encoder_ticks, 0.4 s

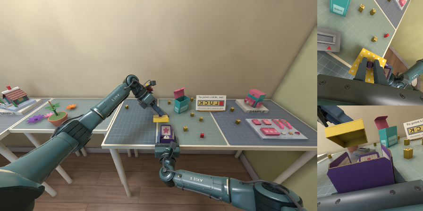R joints 53 2 -102 73 -42 -68 -68, 548 110 720, 96 27 -1, 27 -96 0, 66. L joints 59 28 -36 65 -94 89 -22, 591 154 824, 6 -67 -74, -72 -55 44, 17. Torso joints 257. Base. Camera 114 25 1203, 80 23 -56, 28 -96 0
2647,2067,884,2882,1567,1276,1275,66,2716,2367,1633,2791,981,3059,1803,17,257,0,0,2048

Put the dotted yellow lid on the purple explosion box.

2647,2067,883,2881,1565,1277,1277,64,2769,2281,1613,2622,1015,3109,1772,11,257,0,0,2048
